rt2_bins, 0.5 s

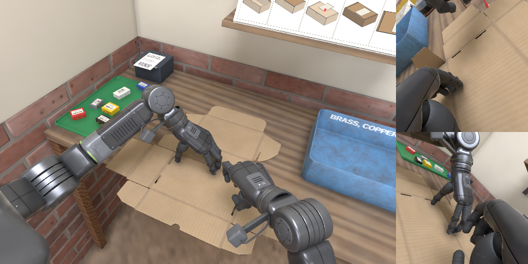R 520 -117 83, 31 31 -90, 63 64 44, 16, tips 17 24 107, 17 68 108, 6 44 74, -10 40 66, -21 39 59. L 611 3 16, 6 -2 -100, -3 100 -2, 95, tips 15 8 124, 21 -102 125, 4 -102 125, -13 -102 122, -27 -100 105. Base. Camera 124 -168 614, 69 24 -68, 37 -93 4

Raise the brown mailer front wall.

0 64 181 92 138 115 114 213 128 129 129 128 130 128 127 128 129 128 129 129 128 128 128 128 128 128 128 128 128 13 128 128 128 128 128 128 128 128 128 128 128 128 128 128 128 128 128 128
